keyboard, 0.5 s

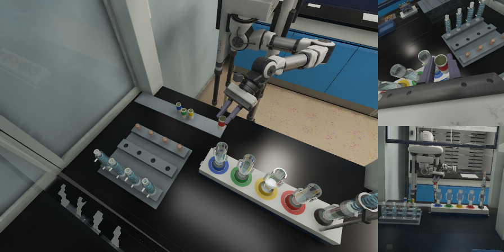R 103 560 424, -63 55 -55, -66 0 75, 27. Base. Camera 862, -4 82 57, 100 4 0

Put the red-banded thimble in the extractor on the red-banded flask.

> d90 r20 s81 q16 x1
